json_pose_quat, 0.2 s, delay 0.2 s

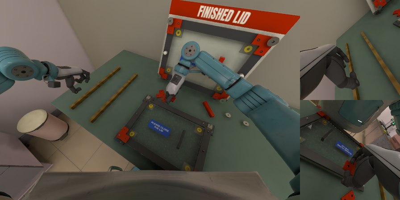R 454 -108 87, 0 -1 -100, -76 65 0, 14, tips 18 26 107, 18 66 108, 6 44 63. L 493 320 138, 1 0 -100, -95 31 -1, 22, tips 17 -22 106, 17 -73 108, 6 -44 74. Base. Head 0 55. Camera 160 0 501, 57 0 -82, 0 -100 0
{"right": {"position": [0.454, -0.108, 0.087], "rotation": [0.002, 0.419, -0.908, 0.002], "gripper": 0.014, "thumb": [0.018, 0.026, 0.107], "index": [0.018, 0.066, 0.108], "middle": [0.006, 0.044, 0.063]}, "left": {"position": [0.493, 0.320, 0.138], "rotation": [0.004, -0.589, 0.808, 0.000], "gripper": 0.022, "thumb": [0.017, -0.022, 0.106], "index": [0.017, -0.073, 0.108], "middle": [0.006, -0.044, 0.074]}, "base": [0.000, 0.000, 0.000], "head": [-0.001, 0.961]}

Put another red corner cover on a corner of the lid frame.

{"right": {"position": [0.488, -0.026, 0.074], "rotation": [0.000, 0.493, -0.870, 0.003], "gripper": 0.000, "thumb": [0.017, 0.033, 0.104], "index": [0.019, 0.056, 0.104]}, "left": {"position": [0.493, 0.321, 0.138], "rotation": [0.004, -0.589, 0.808, -0.001], "thumb": [0.017, -0.021, 0.106], "index": [0.016, -0.073, 0.108], "middle": [0.006, -0.043, 0.074]}, "head": [0.001, 0.961]}
